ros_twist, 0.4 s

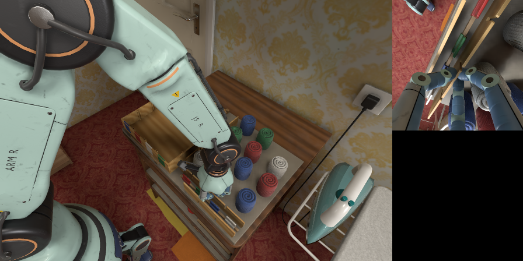R 354 -84 70, 0 0 -100, 99 16 0, 0, tips 0 -9 146, 5 4 146, -5 4 146. Base. Camera 169 -284 684, 35 54 -77, 83 -56 -1

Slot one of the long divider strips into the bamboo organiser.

twist: {linear: {x: 0.000, y: 0.000, z: 0.087}, angular: {x: 0.00, y: 0.00, z: 0.00}}
gripper: {position: 0.030}
thumb: {thumb_x: 0.000, thumb_y: 0.000, thumb_z: 0.000}
index: {index_x: 0.000, index_y: 0.000, index_z: 0.000}
middle: {middle_x: 0.000, middle_y: 0.000, middle_z: 0.000}
cmd_vel: {linear: {x: 0.000, y: 0.000}, angular: {z: 0.000}}
